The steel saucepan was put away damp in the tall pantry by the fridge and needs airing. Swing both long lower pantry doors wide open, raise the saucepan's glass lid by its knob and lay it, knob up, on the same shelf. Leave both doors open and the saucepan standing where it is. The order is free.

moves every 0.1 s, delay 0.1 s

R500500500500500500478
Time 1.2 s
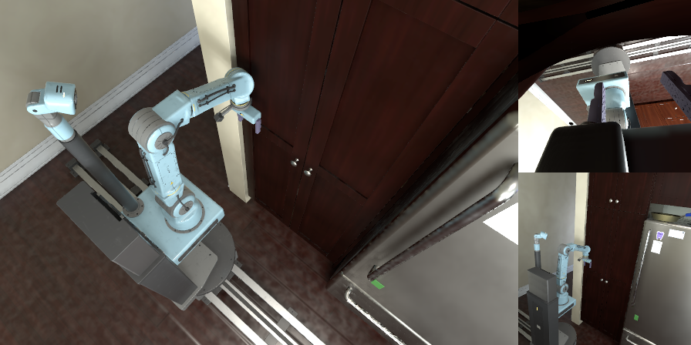C564 R483763433500600500575500434072e426694377

R501502498501500500500
R503506494502501500500
R506513488505502501500
R509520482508502502500
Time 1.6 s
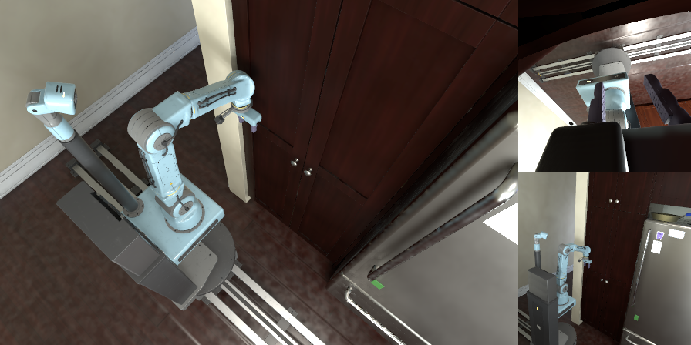C564 R484765431500600503575502434050e426694376

R512527475510503503500
R514531470512504503500
R516532469514505503500
R517532469515506503500
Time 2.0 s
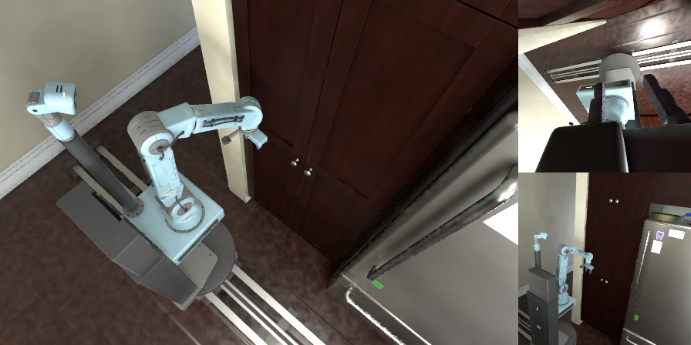C564 R489777420496598519571516432050e426694373

R517530470515507503500
R518526472516507504500
R518521475516508503500
R519518478516509503500
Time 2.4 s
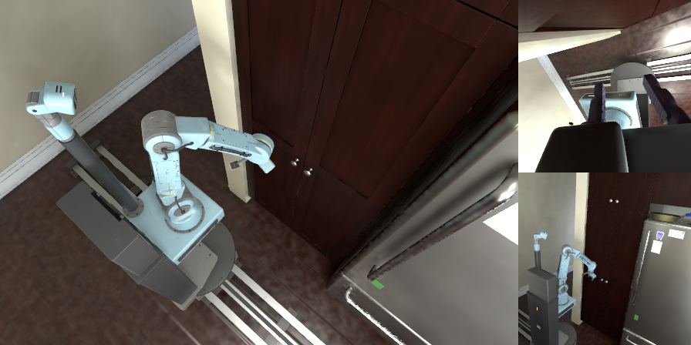C564 R497790407494591542563536431050e433695375

R518513480515509503500
R518510484515509504500
R518507486515509504500
R518504488515510504500
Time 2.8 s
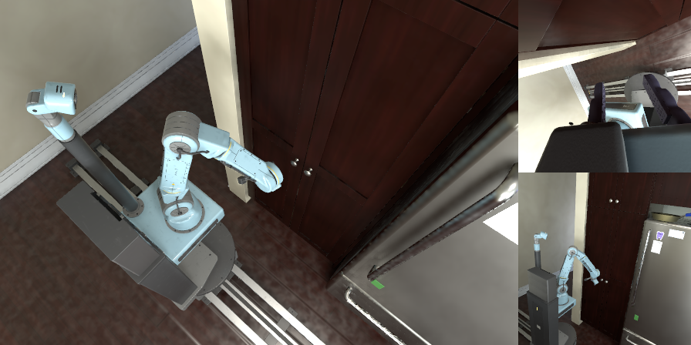C564 R504796399497578562551554433050e446698376

R518502489515510504500
R518500489515510504500
R518499490515511504500
R517498492514511504500
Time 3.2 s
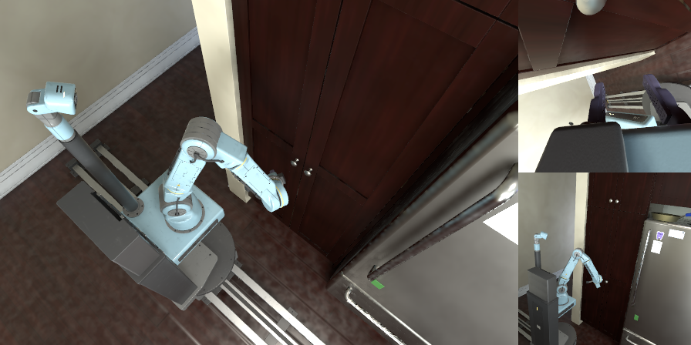C564 R512796394504563578538571441050e459702374

R517497492514510504500
R518496492514510504500
R518496492515511504500
R517496492515511504500
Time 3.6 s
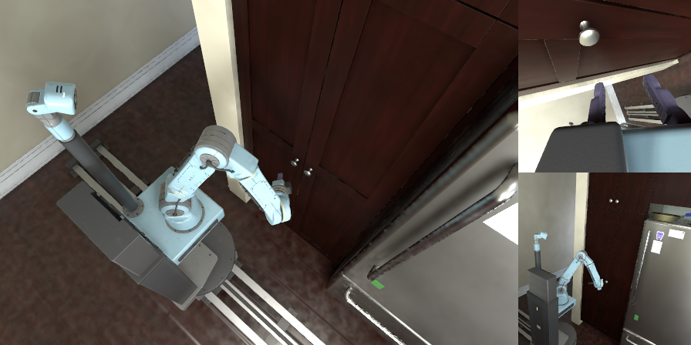C564 R520795390514546588525584452050e468706370

R518495492514511504500
R518494492514511504500
R517495492514511504500
R517495492514511504500
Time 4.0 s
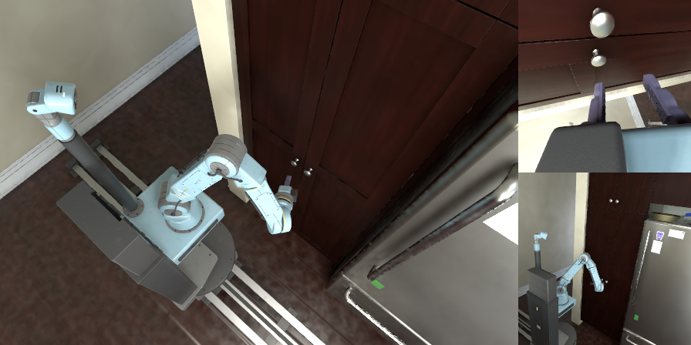C564 R528793387527527593513594469050e475710365

R518494493514510504500
R518495492514510504500
R517495492514510504500
R513496493512509504500
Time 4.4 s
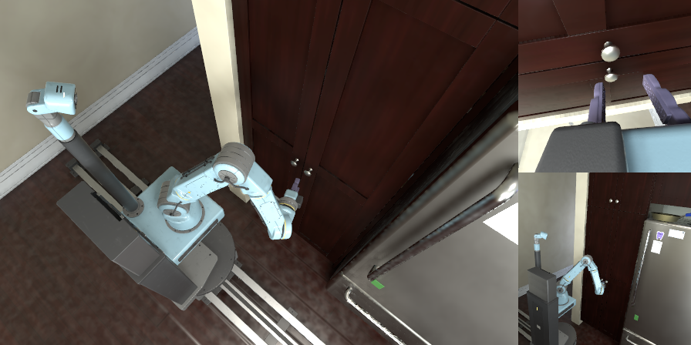C564 R535790383540509591504599488050e480714362

R510497494509507503500
R507498496505504502500
R504499498503502501500
R501500500501501500500
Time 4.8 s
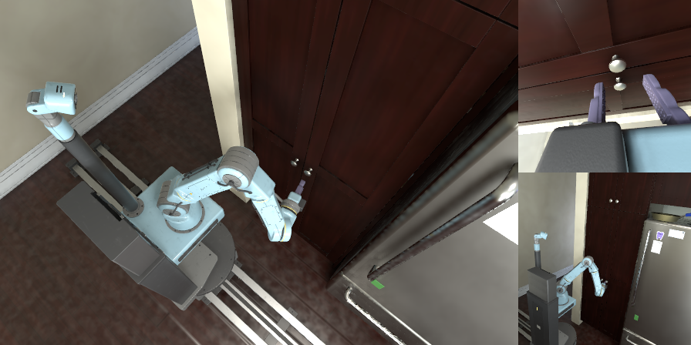C564 R539789381548501588500600499050e483717360

hold
hold
hold
R502500504
R504500508
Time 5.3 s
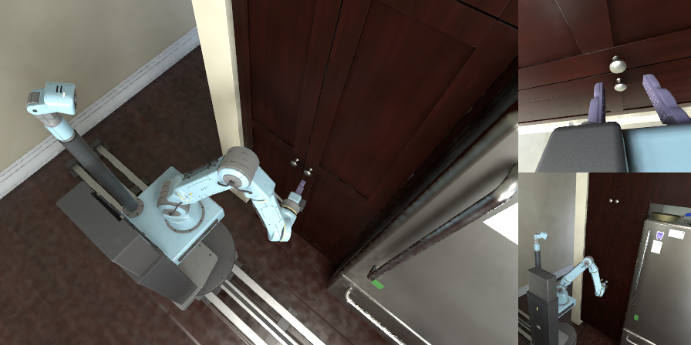C564 R539789381548500588500600500050e484717360

R506501515
R509501521
R510501524
R510501523
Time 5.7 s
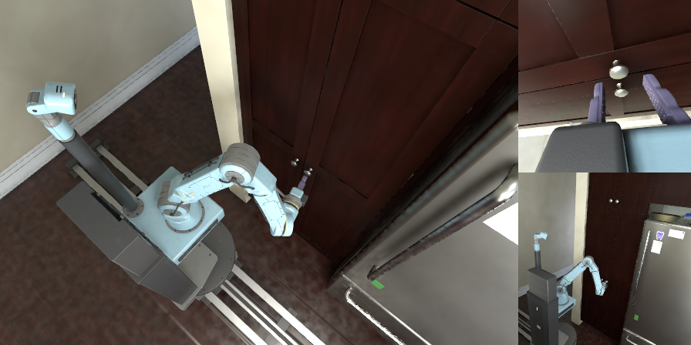C564 R542789387548500588500600500050e485717364

R507501517
R505501511500500500486
R502503506
R501505502
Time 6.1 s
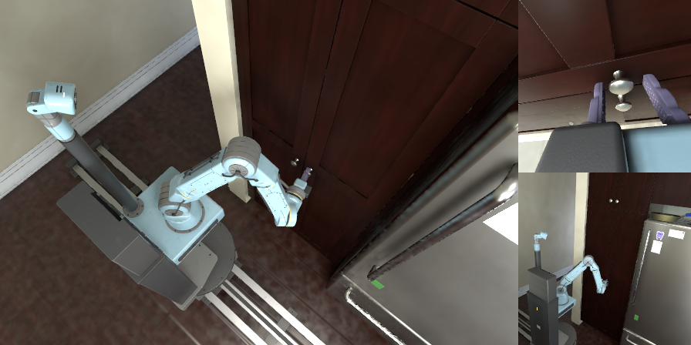C564 R545790395548500588500600500050e486718369

hold
R500501500
R500500500500500500464
hold
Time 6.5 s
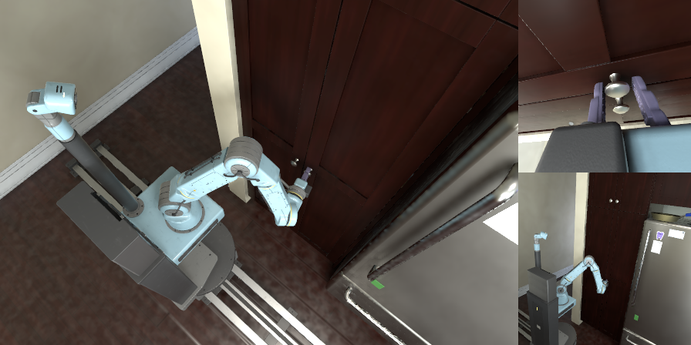C564 R546791396548500588500600500036e487719369

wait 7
R500498500
hold
hold
R498498496
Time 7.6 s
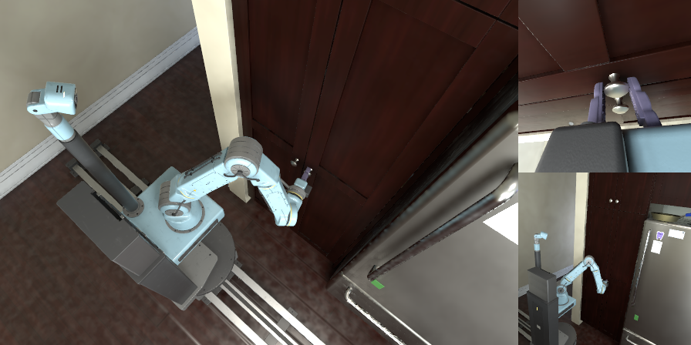C564 R546791396548500588500600500030e487719369

R494498491
R490498484500501500500
R487498478
R485498470
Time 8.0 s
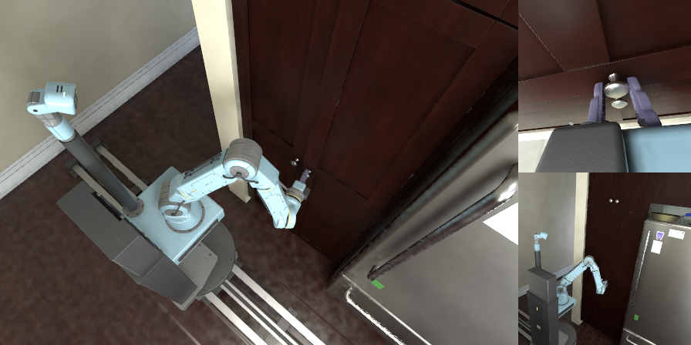C564 R543791393548500588500600499030e486718367

R484498466501501500500
R485498460
R486498456
R489498452501502500500
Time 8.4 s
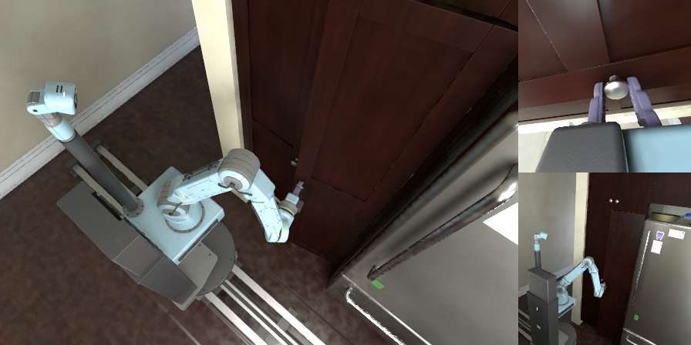C564 R536791379548501588500600499030e484717357

R493498451
R497498449501502499500
R500498449501503499500
R504498449501504500500
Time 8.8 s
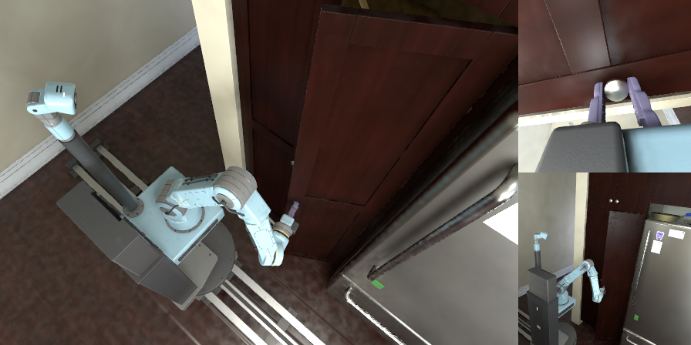C564 R531791358549501587500600499030e481719343

R508498450501504500500
R512498450501504499500e502513477
R515498453501503499500
R519498454501503499500
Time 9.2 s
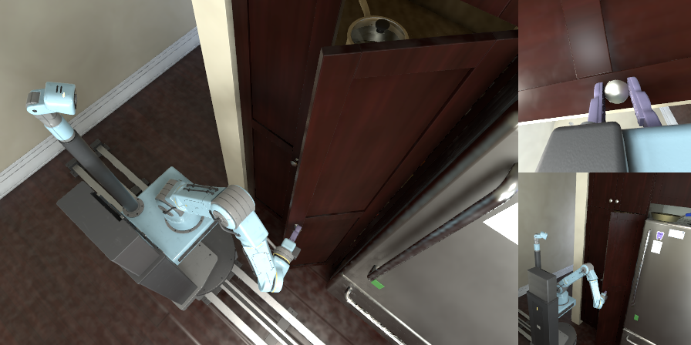C564 R533791336553501585500600499030e480723331

R522498454501504499500
R526498457501504500500
R529498458501504500500
R530498463501504500500
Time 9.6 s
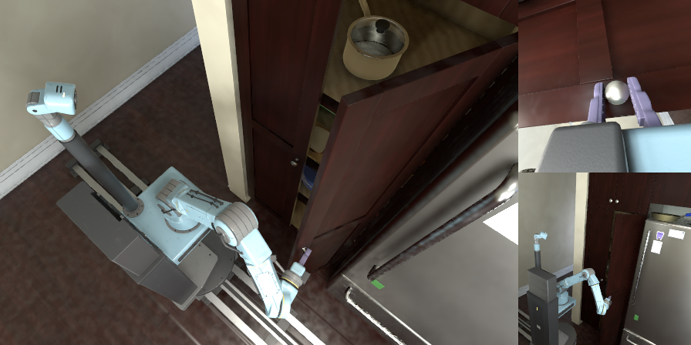C564 R541791315557501582500600499030e482732322

R530498468501504500500
R529498473501503500500e516524494
R527497477501503500500e515523496
R522497483e511519497
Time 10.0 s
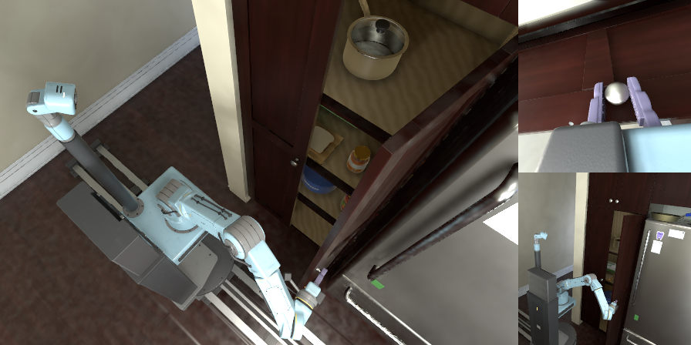C564 R553791300560501580500600499030e488742316

R518497488501502500500
R514497492
R510497495
R506497498501501500500
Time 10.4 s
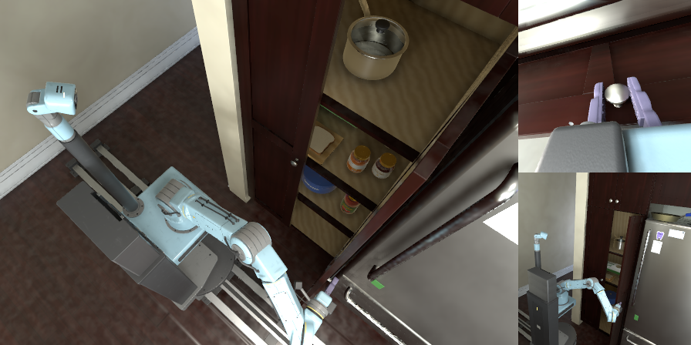C564 R560791294562501579500600499030e492750314

hold
hold
R500497502501500500520
hold
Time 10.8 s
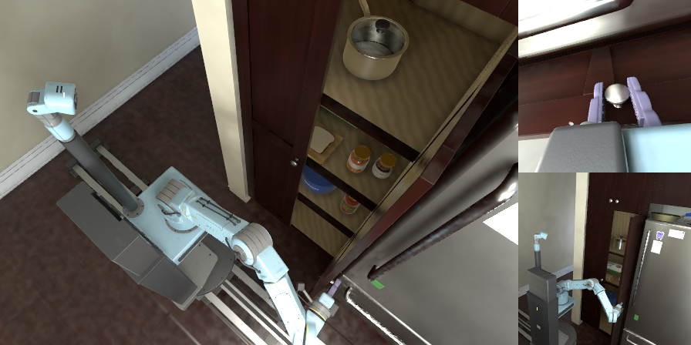C564 R562791293562501578500600499030e492751314

R501495501
R500499499
R497499496
R493500491
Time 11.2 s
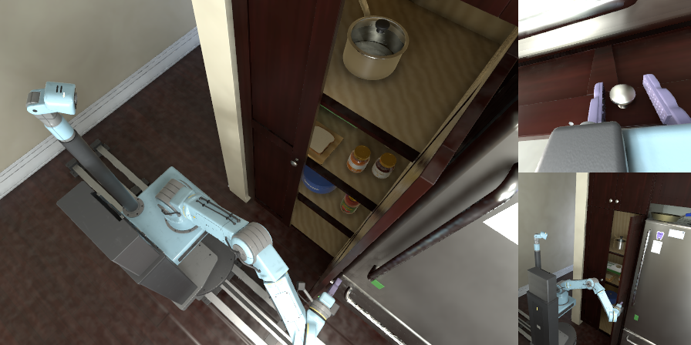C564 R562790293562500578500600500050e492750314

R486500484
R480501479
R473501482497498500500
R470501491495496500500
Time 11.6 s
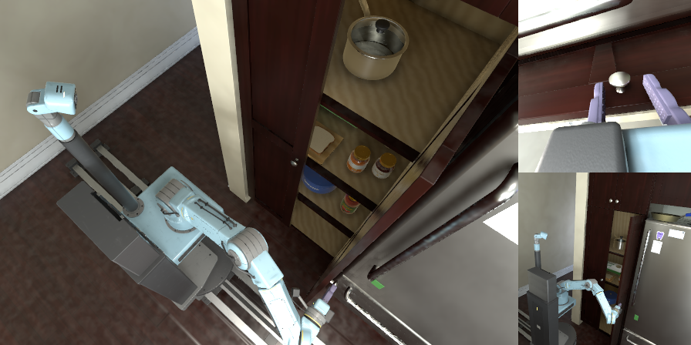C564 R556790287562500578500600500050e488750309

R467501507492493501500
R466503522489491501500
R467503534487489501500e489468518
R468504542486487502500
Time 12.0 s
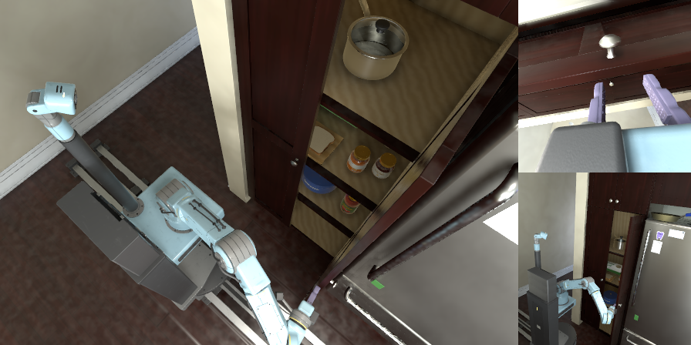C564 R542791289555510583499599489050e480742307

R471505546485487502500
R473504547485487502500
R475504548485487502500
R477505548485487502500
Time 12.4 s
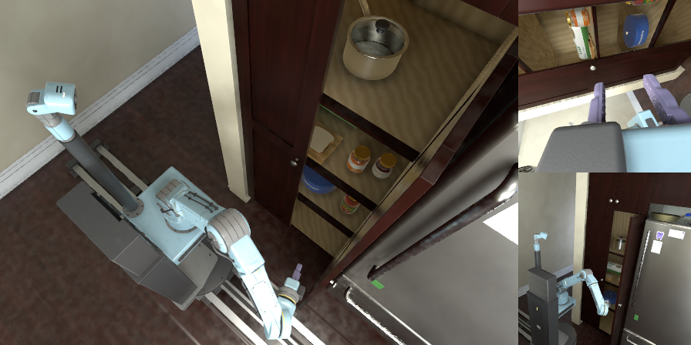C564 R530792308539529587500595468050e477728320

R478505548484487501500
R479504548484487502500e493474545
R479504548485487502500e491475545
R480504549485487502500
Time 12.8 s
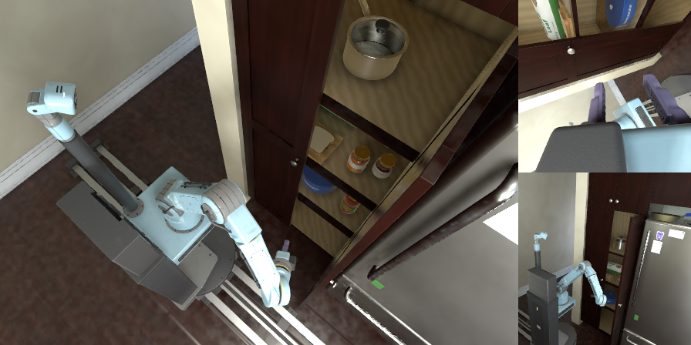C564 R520794328523549584506586449050e474716337

R481504547485488502500
R481504547485488501500
R482504547486488501500
R481504547485488502500
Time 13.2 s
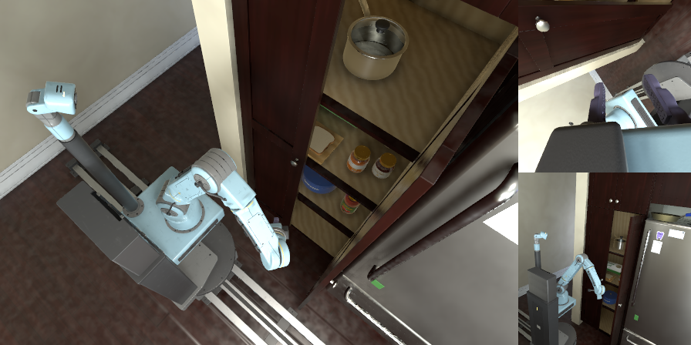C564 R512796349507567574514573433050e466707354

R482504546485488502500
R481503547485488501500
R481504547485488501500
R480504546486488500500
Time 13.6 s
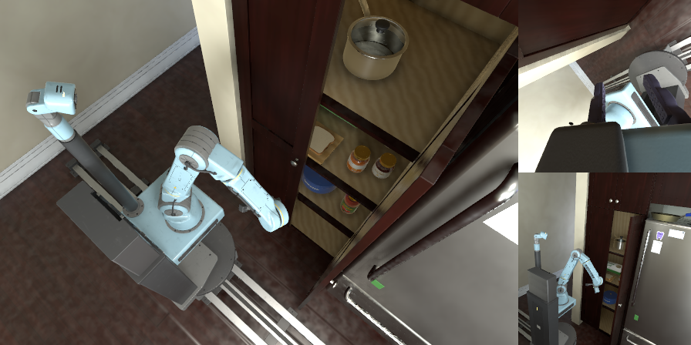C564 R505798370493582557526557422050e455700367

R480504546486488500500
R479504545485488500500
R478504545485488499500
R476505545486488498500
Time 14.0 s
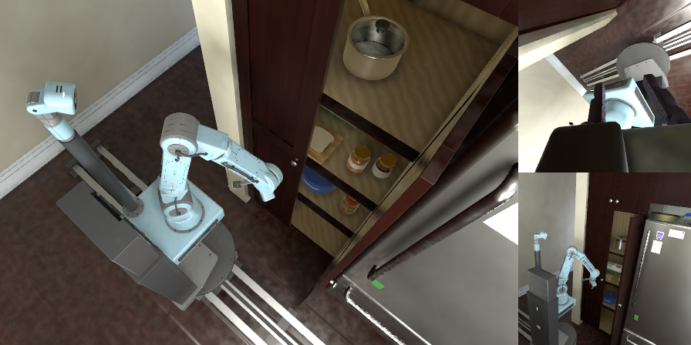C564 R496800390484592536540539417050e444697375

R474506544487489497500
R472507543488489496500
R469508540489489494500
R467510537490490493500
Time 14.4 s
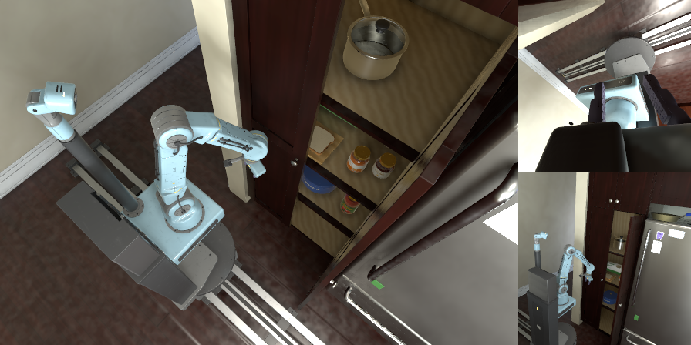C564 R485802410484598514556521420050e438696380

R469510531492492492500
R473510525494493492500
R481507517497495494500
R488505510498497497500
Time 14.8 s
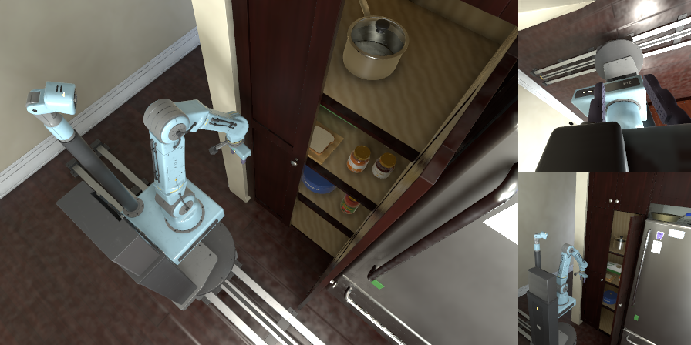C564 R472807424494600499568503426050e434696386

R494503504
R498501501
hold
hold
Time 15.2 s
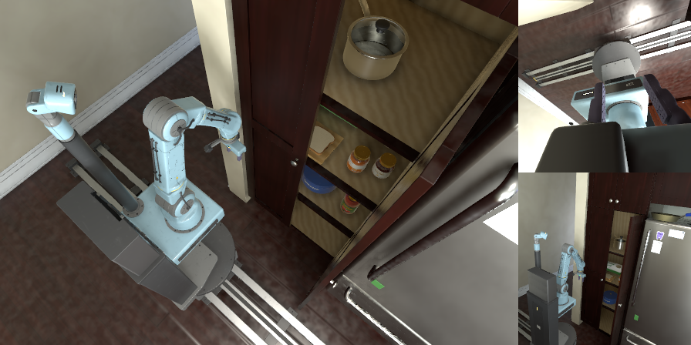C564 R469808427497600497570500428050e434696387

hold
B500495500
B500486500
B500476500
B500467500
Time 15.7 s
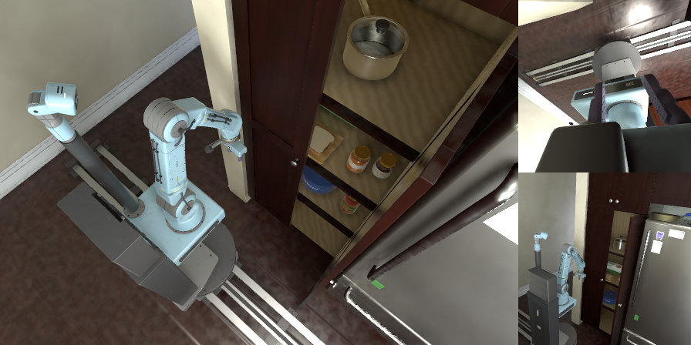C564 R470808425497600497570500428050e435696385

R500500500 B500458500
B500452501
B500445501
B500441500
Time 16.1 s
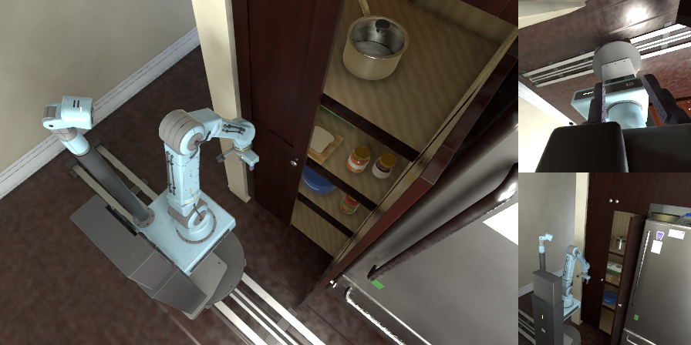C564 R483808414497600498570500428050e448696374

B500437500
B500434500
B500432501
B500434501
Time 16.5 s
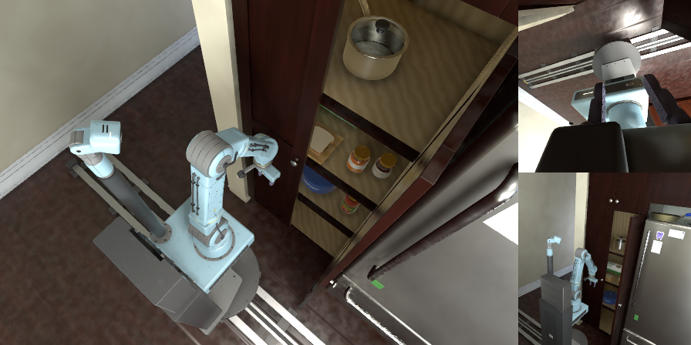C564 R504808396497600498570500428050e469696357

B500436500
B500440500
B500445500
B499452501
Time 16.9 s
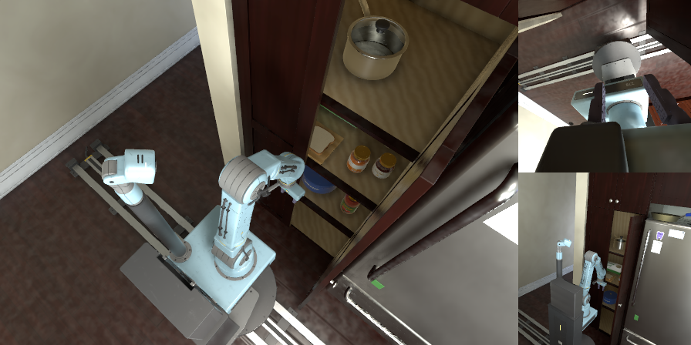C564 R525808378497600498570500428050e490696338

B499459500
B500466500
B501475500
B500485500
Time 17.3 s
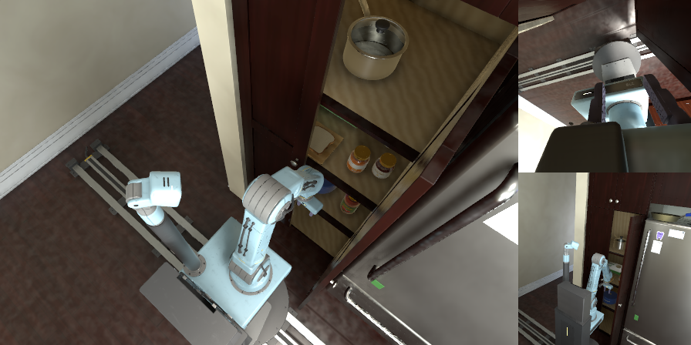C564 R539808366497600498570500428050e504696326

hold
hold
hold
hold
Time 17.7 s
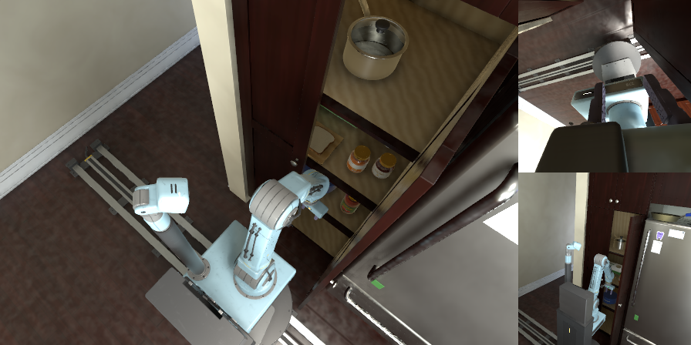C564 R542808364497600498570500428050e507696324

hold
hold
R499498502499499499500
R499495504497498497500
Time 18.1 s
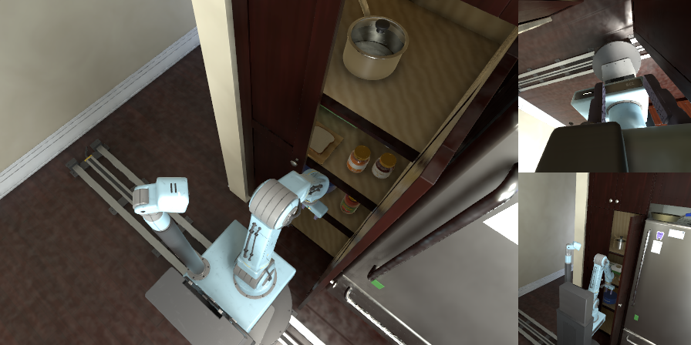C564 R542808364497600497570500428050e507696324

R497492508494496494500
R496489511492494492500
R495488514491492489500
R495489514491491487500
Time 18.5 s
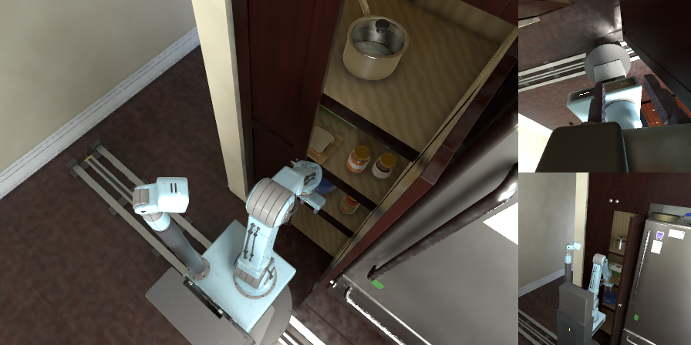C564 R541804368507599488574487434050e505696325

R494492515492490486500
R494495513494490485500
R493497513495490484500
R493498512496490484500
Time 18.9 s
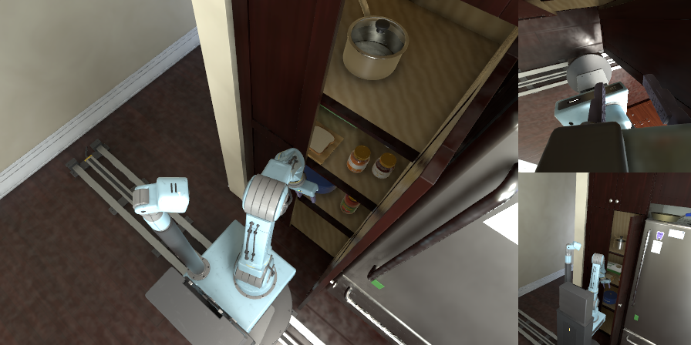C564 R538801374531593480577463448050e502697328

R493499513497490484500
R493499512497490484500
R493499512497490484500
R493500512498489484500
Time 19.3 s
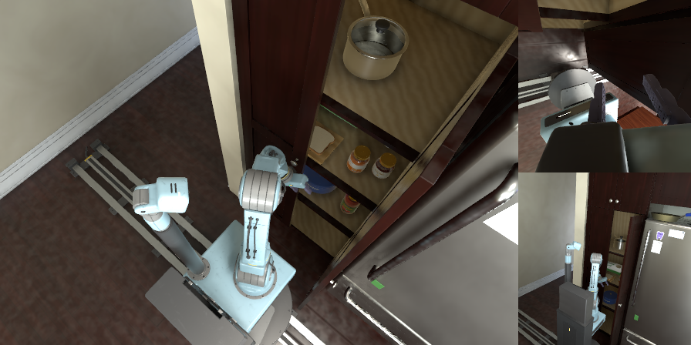C564 R535800379555582482573443462050e499698333

R493500511498489484500
R492501511498490483500
R492501512498490483500
R492500512498489484500
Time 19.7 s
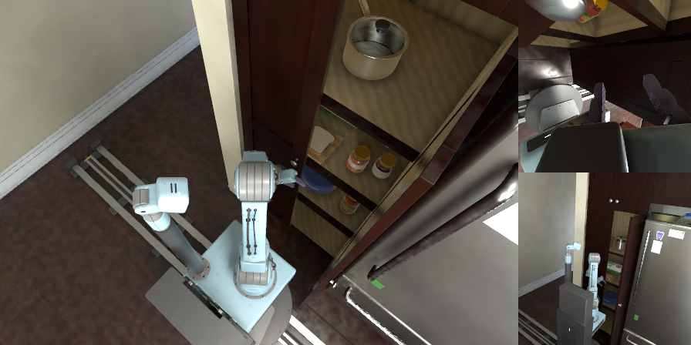C564 R532800384575565489561425475050e495700341

R492500512498490484500
R492500512498490484500
R492500513498489484500
R492500511498490484500
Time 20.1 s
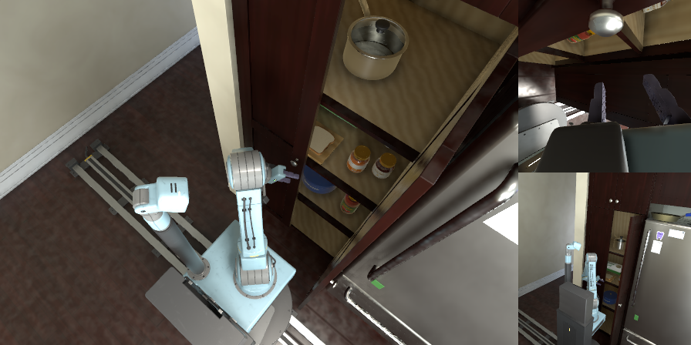C564 R528800390589545500545411487050e489704351

R491501512498490484500
R490500512498489484500
R490500512498489484500
R490500512498490484500
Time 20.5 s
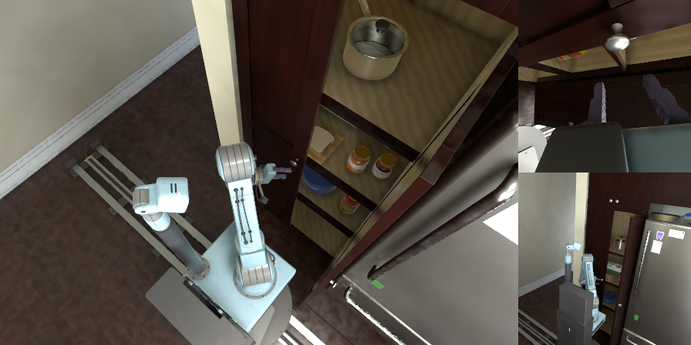C564 R524800395596522514523403495050e481710361

R491500511499491486500
R492500509499492487500
R495500507499494491500
R496500504499496494500
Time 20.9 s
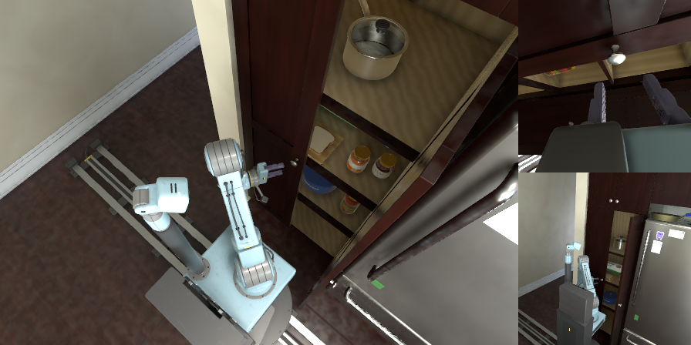C564 R520800399596503526503400500050e472718369

hold
hold
R501500500
hold
hold
